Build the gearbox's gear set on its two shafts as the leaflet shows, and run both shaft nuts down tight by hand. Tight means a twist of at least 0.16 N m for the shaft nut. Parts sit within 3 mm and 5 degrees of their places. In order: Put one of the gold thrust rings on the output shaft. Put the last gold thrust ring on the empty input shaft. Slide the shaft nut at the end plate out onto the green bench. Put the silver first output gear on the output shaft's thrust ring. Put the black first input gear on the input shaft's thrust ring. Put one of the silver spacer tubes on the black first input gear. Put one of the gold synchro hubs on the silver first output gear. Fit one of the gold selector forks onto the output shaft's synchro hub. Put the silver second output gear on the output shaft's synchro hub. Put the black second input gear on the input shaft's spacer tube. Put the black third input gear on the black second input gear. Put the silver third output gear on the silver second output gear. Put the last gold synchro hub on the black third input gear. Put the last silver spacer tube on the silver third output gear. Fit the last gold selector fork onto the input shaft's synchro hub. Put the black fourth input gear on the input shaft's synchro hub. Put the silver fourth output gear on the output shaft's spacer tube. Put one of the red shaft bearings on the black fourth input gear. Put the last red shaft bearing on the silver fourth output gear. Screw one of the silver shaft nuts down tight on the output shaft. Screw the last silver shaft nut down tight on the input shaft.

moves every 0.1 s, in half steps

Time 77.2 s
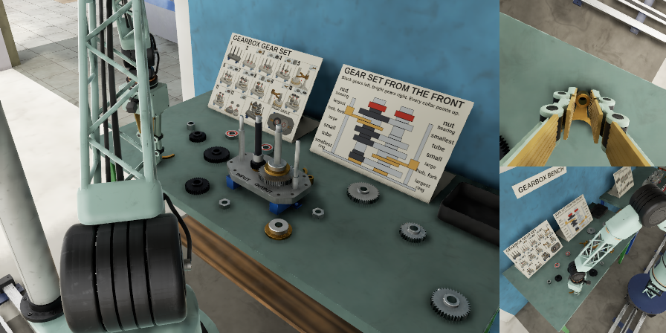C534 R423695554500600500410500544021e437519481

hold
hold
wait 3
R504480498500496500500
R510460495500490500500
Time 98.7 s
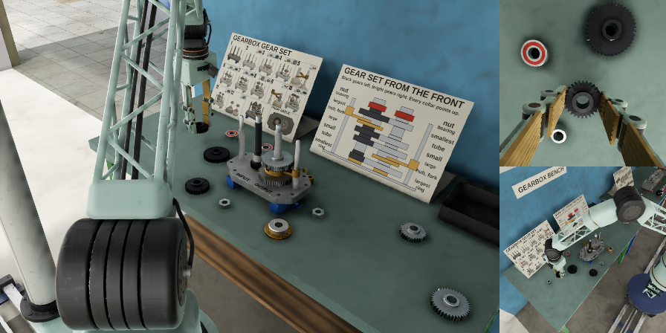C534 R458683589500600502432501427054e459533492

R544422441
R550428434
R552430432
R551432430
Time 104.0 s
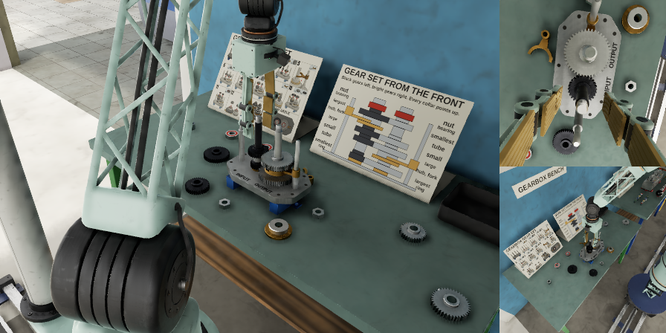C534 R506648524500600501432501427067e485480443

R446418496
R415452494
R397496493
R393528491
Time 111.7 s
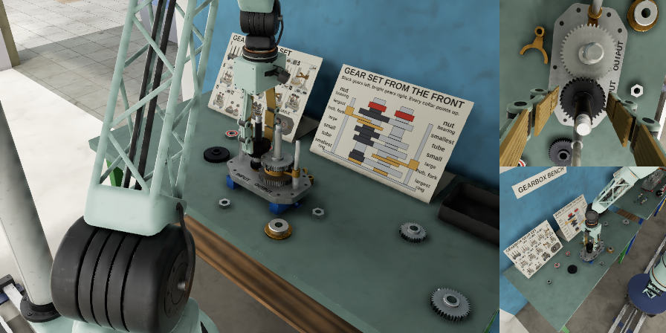C534 R507663524500600500432500427079e488488452

hold
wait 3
R511486489
R524474474
R543472451
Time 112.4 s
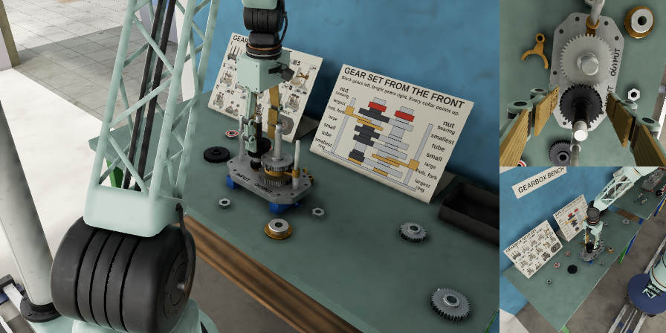C534 R510659521500600500432500427079e489485449

R560484434
R575494421
R578500416498500500516
R580506414
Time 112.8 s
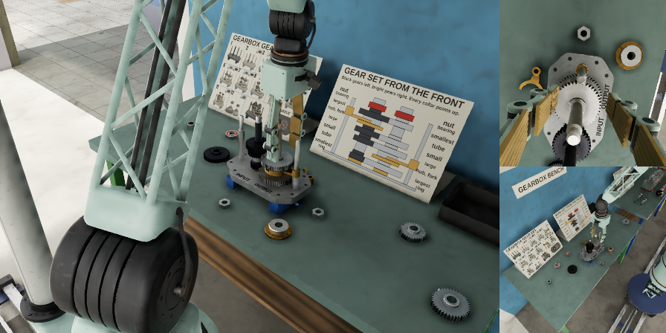C534 R526659504499600501432500427079e497480439

R578510414
R578516414
R576520417
R578522416
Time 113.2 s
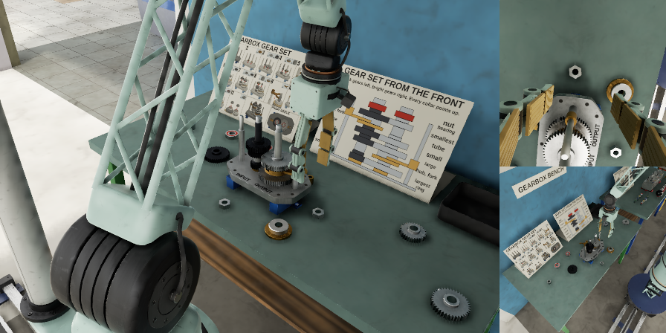C534 R542662486499600501432500427095e508479431

R576524415
R578526416
R576526417
R576526417
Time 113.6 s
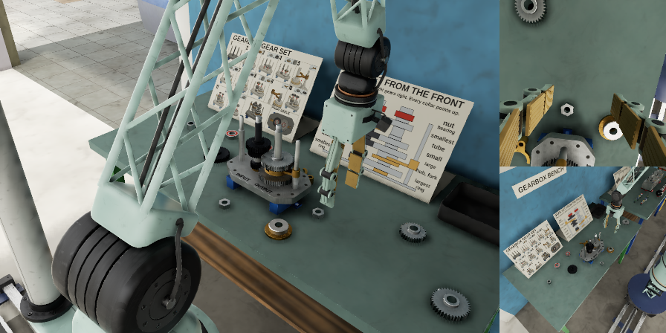C534 R558667469498600501432500427095e521480424

R576526415
R578526414
R578526416
R578526416
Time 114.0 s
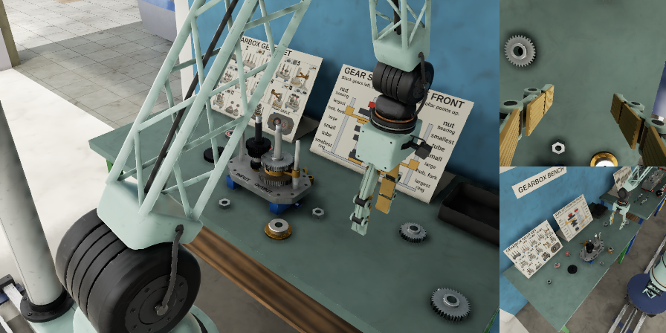C534 R574673451498600501432500427095e534482416

R576526417
R576528417
R578528416
R578526416
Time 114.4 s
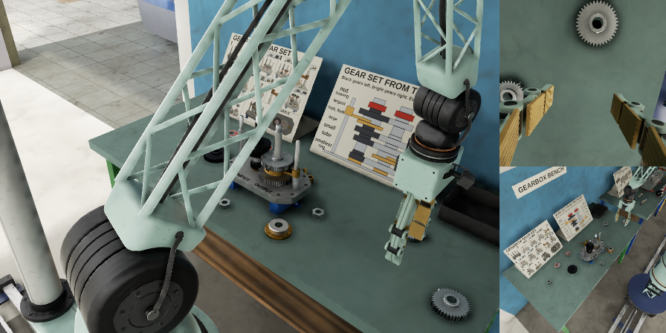C534 R590678434498600501432500427095e548486407

R578526416
R575528421
R571530425
R558532438
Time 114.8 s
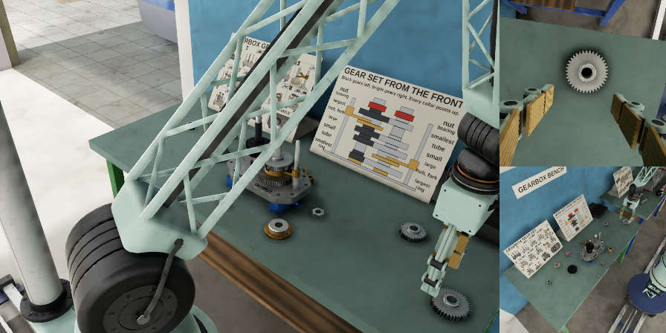C534 R605684417498600501432500427095e561491397

R543534455
R524530472
R511522489
R504510498
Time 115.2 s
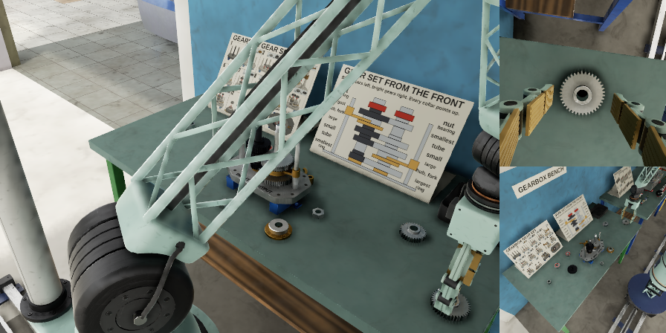C534 R610689412499600501432500427095e567496394

hold
hold
hold
R500520500
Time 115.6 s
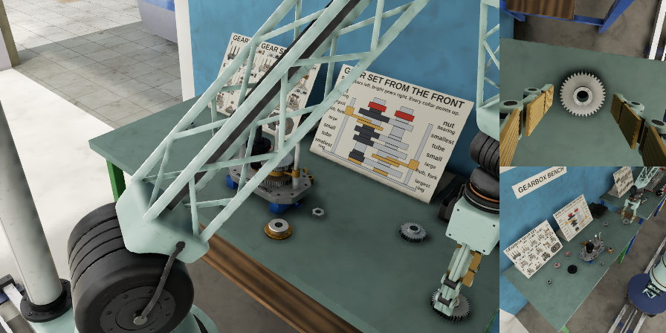C534 R610690412500600500432500427095e567496394

R500536500
R502538500
R500524500
R500512500
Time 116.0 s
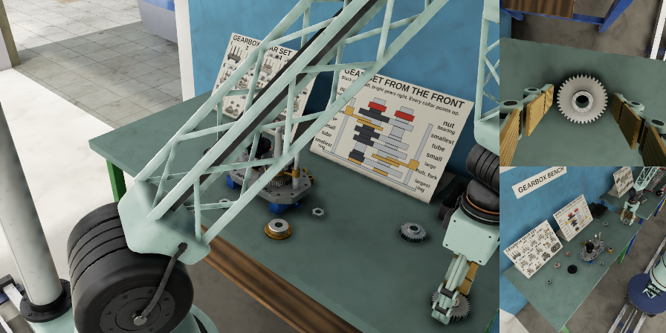C534 R610696412500600500432500427095e572501396

hold
hold
R500498500500500500469
hold
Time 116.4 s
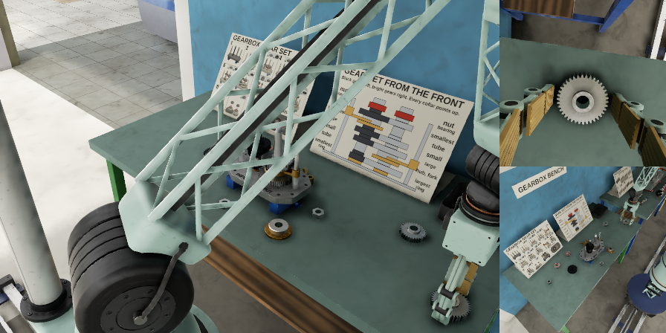C534 R610697412500600500432500427088e572501397

R500500500
hold
hold
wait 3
R496482504
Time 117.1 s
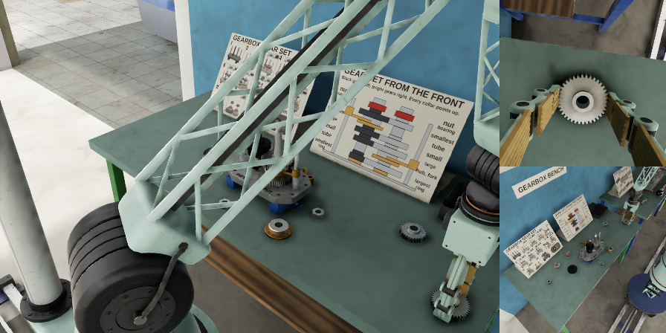C534 R610696412500600500432500427074e572501396

R493460509
R478436524
R463428543
R446430560500500500500
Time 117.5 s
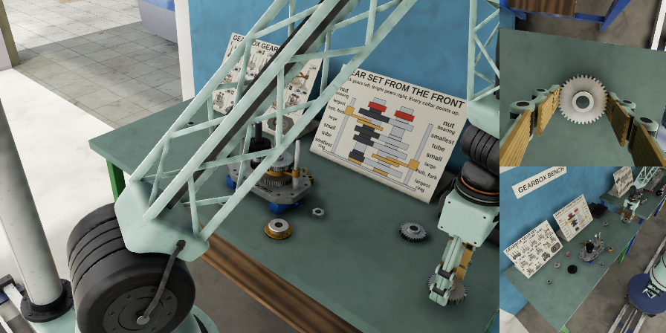C534 R606686417500600500432500427074e563493397

R437438568
R435448575
R431452577
R431454577
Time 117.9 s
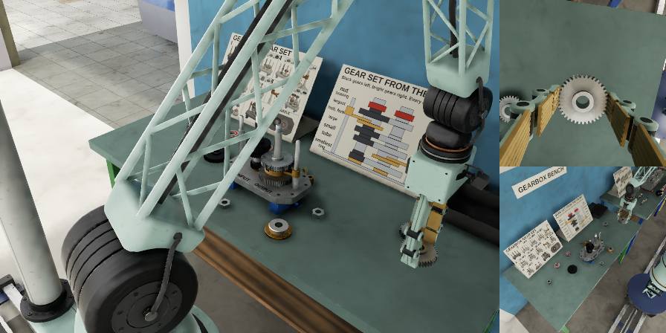C534 R592674432501600499432500427074e546484405

R431452577
R431452577
R433452577
R433452577
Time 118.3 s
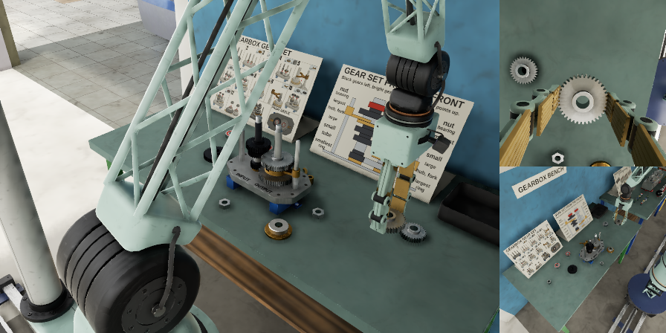C534 R577665448501600499432500427074e532478410

R431452577
R431452577
R431452577
R431452577
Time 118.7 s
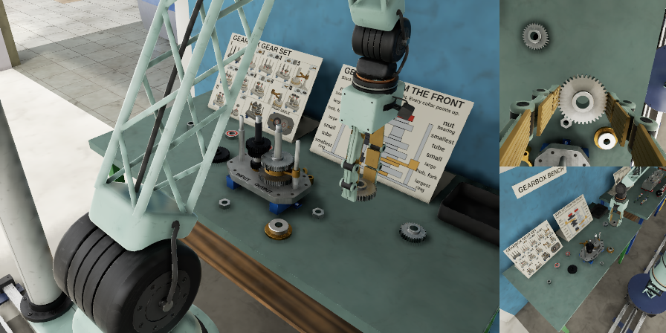C534 R563655464501600499432500427074e518473414

R431452579
R431452577
R431452577
R433454577
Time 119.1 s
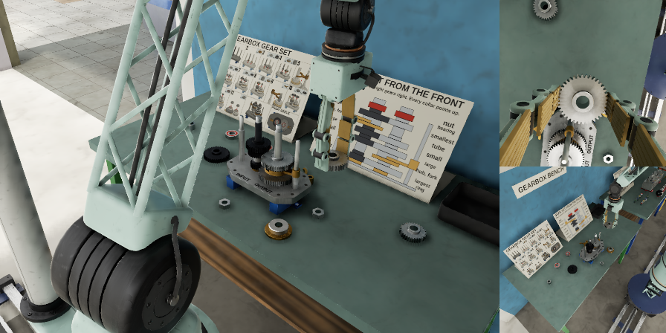C534 R548645480501600499432500427074e506470417

R431454579
R429458579
R429464581
R431476581
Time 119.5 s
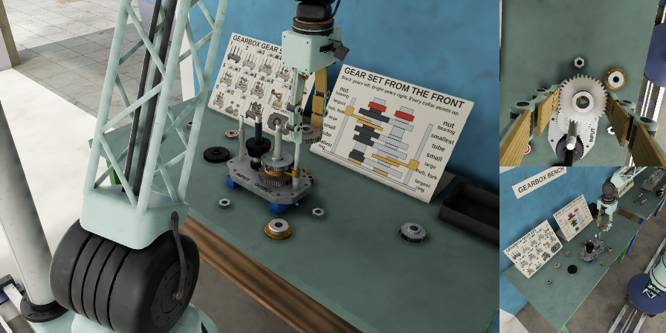C534 R534636496501600499432500427074e496470421

R435486575
R444496564
R457500549
R472506532
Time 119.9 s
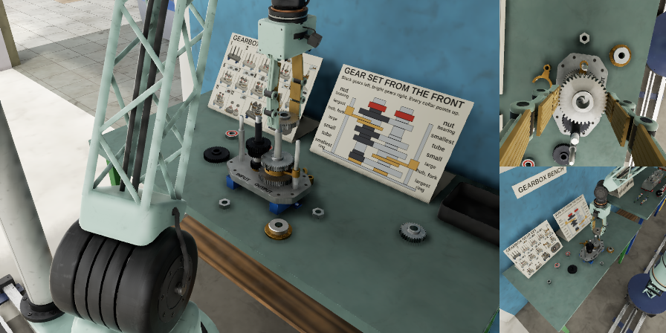C534 R522635510501600499432500427074e491472428

R485508519
R495504508
hold
hold
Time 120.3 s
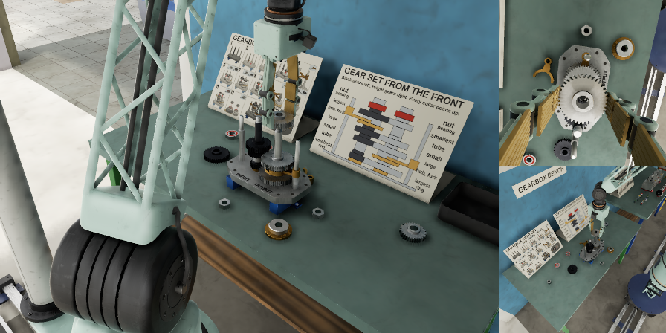C534 R520637512500600500432500427074e490473430

hold
R500502502
R500506502
R500516502
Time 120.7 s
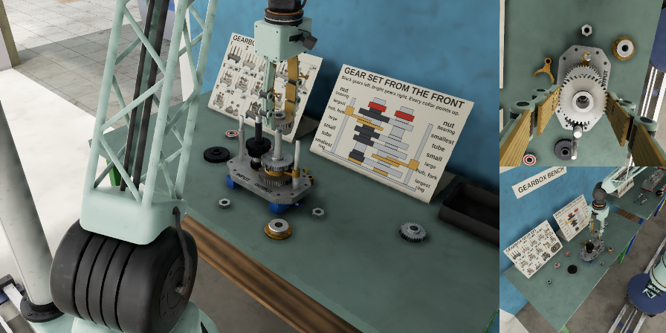C534 R520637512500600500432500427074e491473430

R500522500
R500526500
R500528500
R500534500
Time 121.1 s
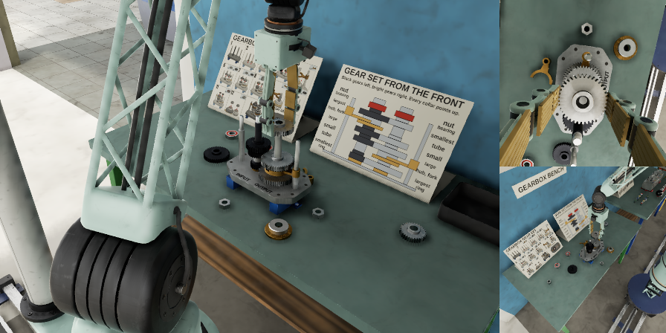C534 R520643512500600500432500427074e492476434

R500542500
R500558502
R500564502
R500560502
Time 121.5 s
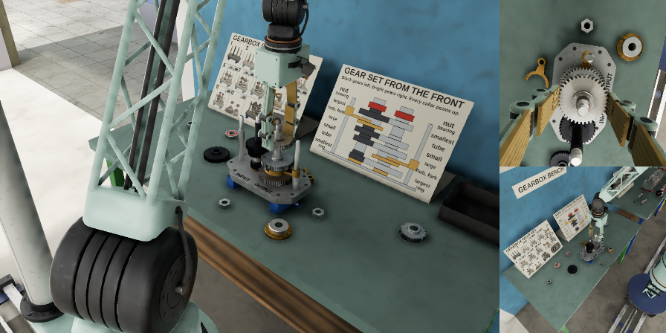C534 R520655512500600500432500427074e494481440

R500546502
R500530500
R500518500
hold
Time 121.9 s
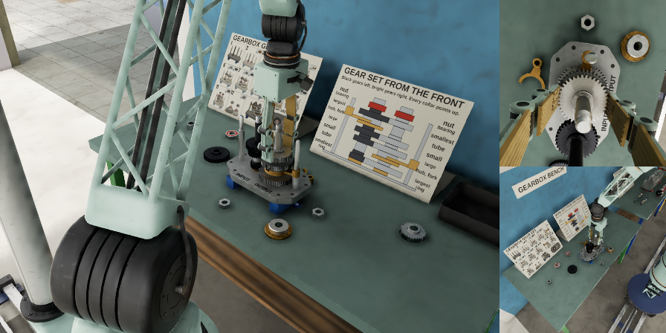C534 R520663512500600500432500427074e496485445

hold
hold
R500500502500500500514
R500500502500500500512
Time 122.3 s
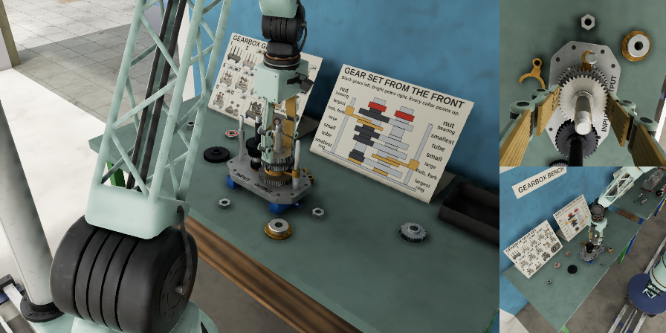C534 R520663512500600500432500427077e496485445

hold
hold
hold
hold
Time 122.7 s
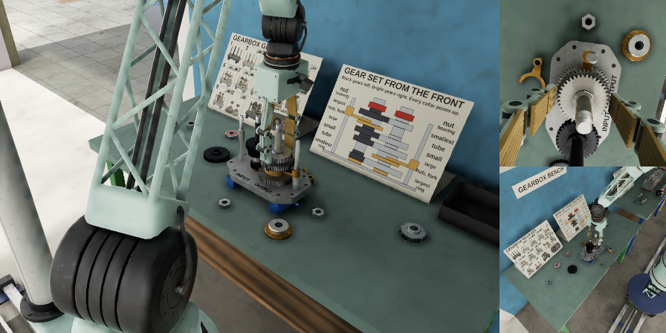C534 R520663513500600500432500427087e496485445

hold
hold
R500482500
R500460498
R500432498
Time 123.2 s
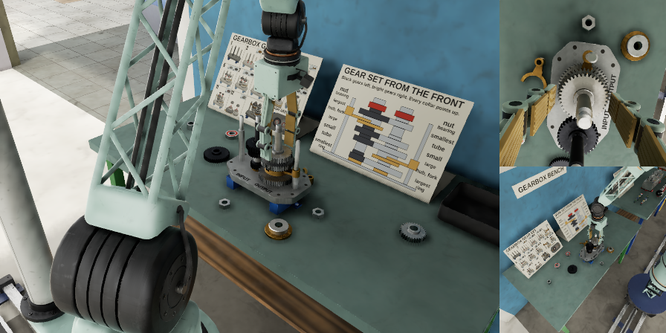C534 R520659512500600500432500427087e495482443

R500418496
R499408484498502500500
R500410466498504500485
R500436438498506500500
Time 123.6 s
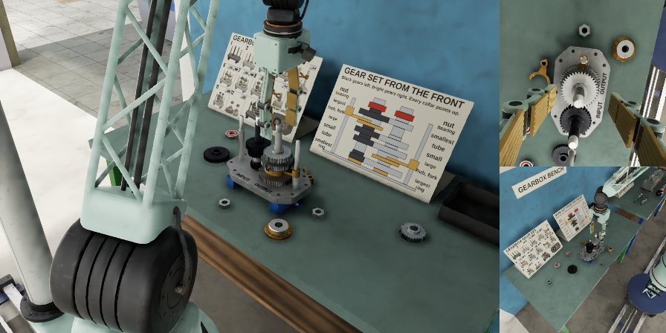C534 R520641509501600501431501428087e491473430

R500470412498510502500
R499508402498512502500
R501534402498512500500
R500558410496510500500
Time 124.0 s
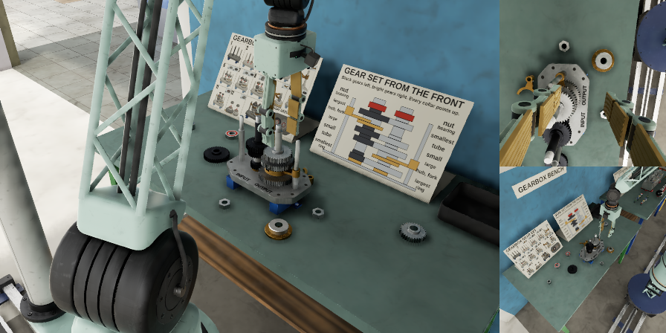C534 R520640490500600502425501433072e490467417

R499570420496510500500
R500582436496510500500
R498590448496508500500
R502598466
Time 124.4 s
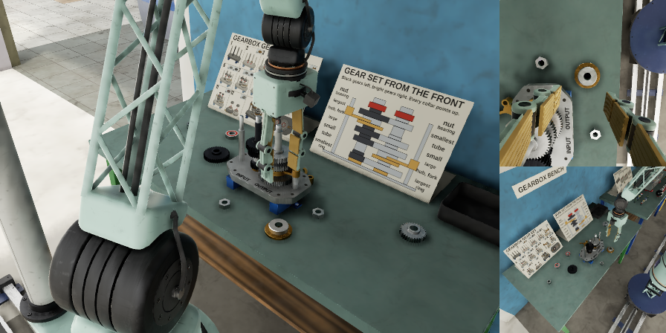C534 R520657476500600501421500439072e495470422

R500602478498502500500
R499598488500502498500
R500590496
R498572500
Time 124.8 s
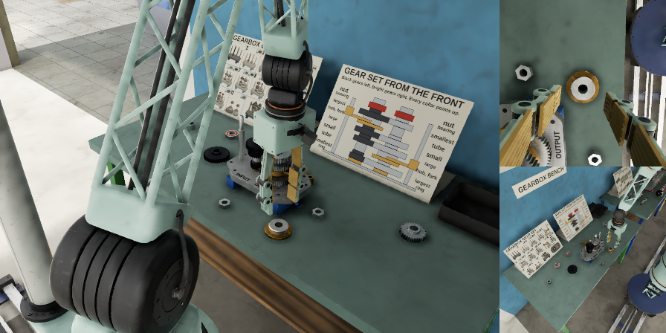C534 R520678473500600500420500440072e504482438

R498556500
R500538498500500500500
R500522500
R500510502
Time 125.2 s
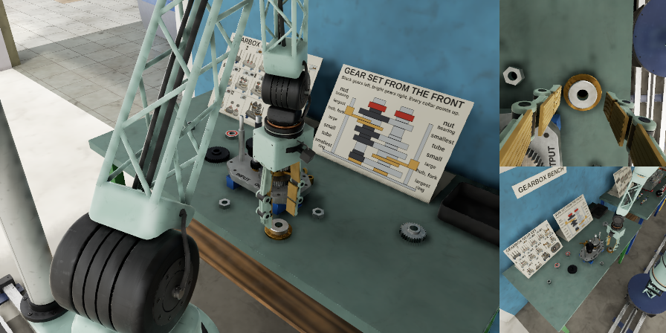C534 R520687473500600500420499440072e507488446

hold
hold
hold
R500518498
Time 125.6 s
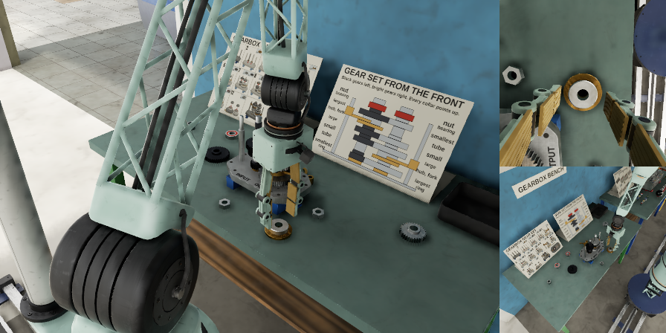C534 R520687473500600500420500440072e507489446

R500534500
R500538500
R500524500
R500512498
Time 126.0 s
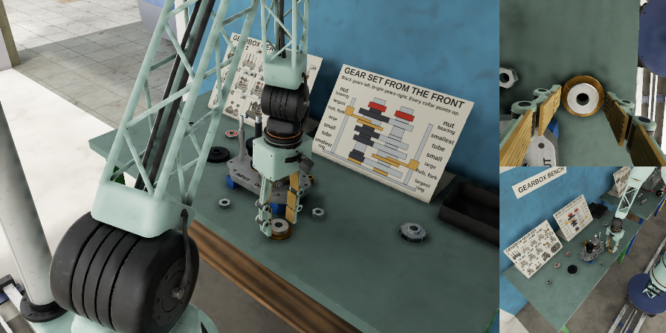C534 R520694473500600500420500440072e510494451

hold
hold
R500498500500500500469
hold
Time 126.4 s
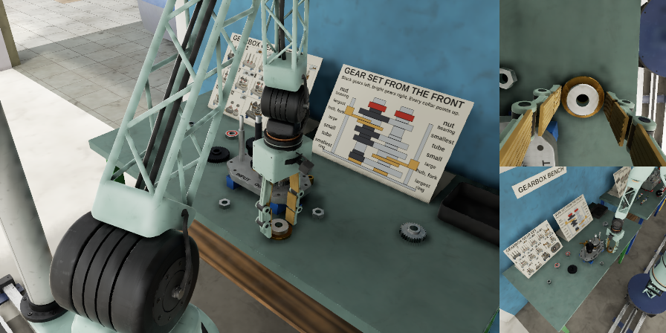C534 R520694473500600500420500440072e510494452

hold
hold
hold
hold
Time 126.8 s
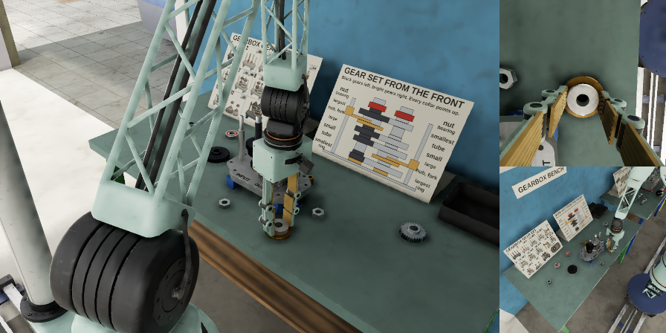C534 R520694473500600500420500440051e510494452

hold
hold
R500480502
R500456504
R497426510500498500500
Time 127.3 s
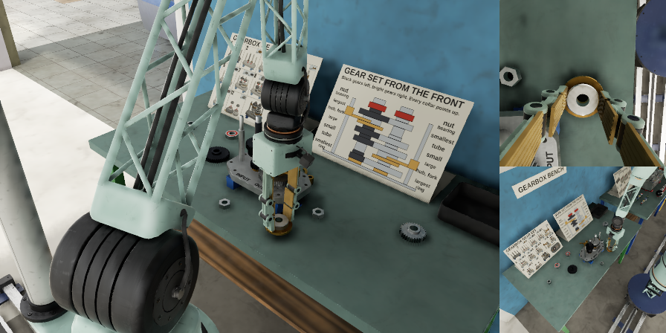C534 R520688473500600500420500440051e508491448

R495404518
R494392524500496500500
R494390530500494500500
R492392537500494500500
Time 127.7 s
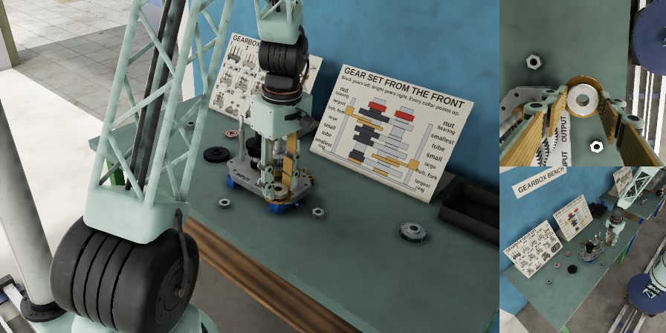C534 R518666479500600500422500437051e499477433

R490392537500494500500
R491394541500494500500
R489396545500492502500
R486404557500492502500
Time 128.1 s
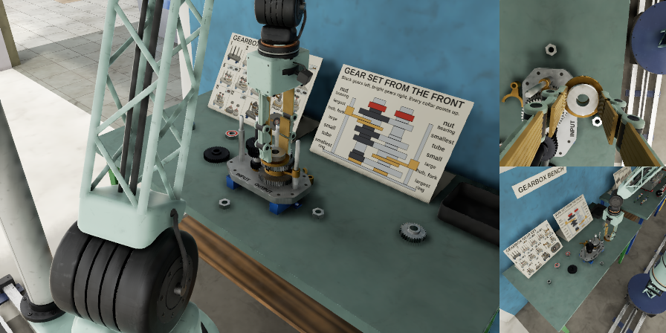C534 R516644487500600499426500433051e490468420

R483416571502492502500
R480440590502494500500
R475464600502494500500
R473486604502494502500
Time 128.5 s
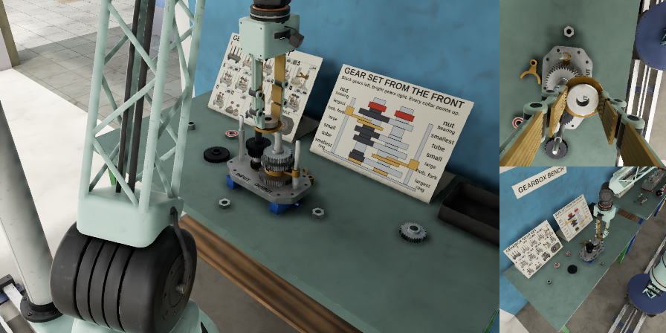C534 R511633506501600499429499430051e485468422

R475496600502494502500
R480502584504494502500
R484506565
R491506543506498500500
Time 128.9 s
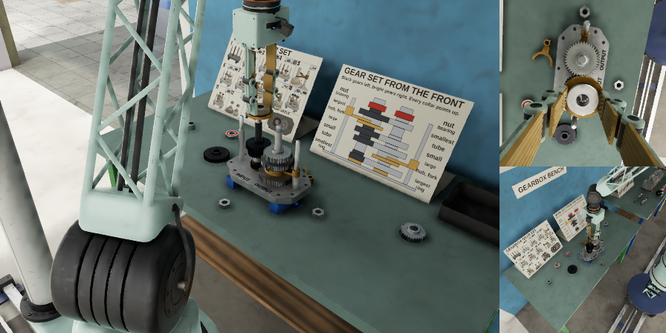C534 R507633522500600498431499427051e484475434

R494506524
R497504510504498500500
hold
hold
